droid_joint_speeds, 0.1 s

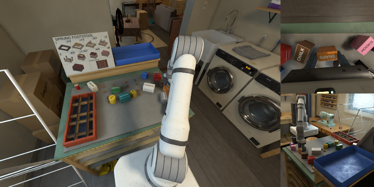R joints 30 42 93 0 44 55, 569 -291 67, 1 0 -100, -100 -10 -1, 64. Torso joints 544. Base. Camera 0 126 715, 65 -20 -73, -30 -95 0

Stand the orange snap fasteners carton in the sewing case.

[0.00, -0.09, 0.00, 0.00, 0.09, 0.00, 0.44, 0.001, 0.000, 0.000, 0.00]
